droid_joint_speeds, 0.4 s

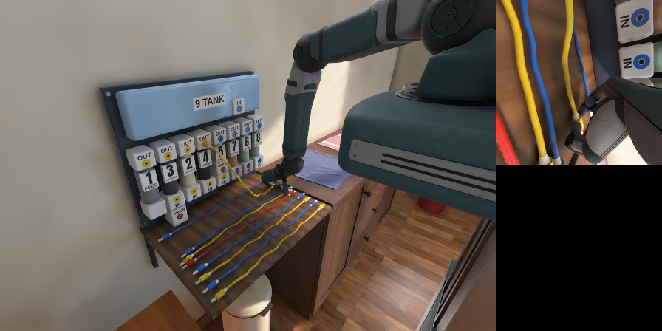R joints 21 91 86 -45 -47, 564 -209 4, 14 -53 -84, 97 26 0, 3, tips 18 34 107, 19 59 108, 6 45 64. Torso joints 920. Camera 13 476 550, 64 -62 -45, -70 -71 -2

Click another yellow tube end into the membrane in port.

[-0.04, -0.30, 0.38, 0.01, -0.27, 1.00, 0.001, 0.008, -0.009, 0.001, -0.005, -0.007, 0.000, 0.000, -0.004, 0.000]
